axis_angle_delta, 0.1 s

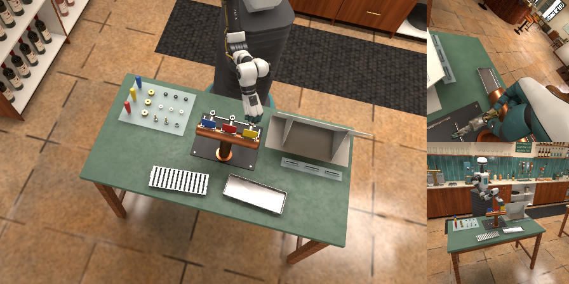R 592 -229 253, 4 0 -100, 99 9 4, 9, tips 15 29 124, 16 63 125, 7 45 65, -10 42 58, -22 41 53. Base. Camera 1274 -680 1552, -42 17 -89, 27 96 6

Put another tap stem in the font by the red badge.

position: 0.0 0.0 0.1; gripper: 1.0; thumb: 0.0 -0.1 0.0; index: 0.0 0.1 0.0; middle: 0.0 -0.1 0.7; ring: 0.0 -0.1 0.5; little: 0.0 0.0 0.3
base: 0.0 0.0 0.0
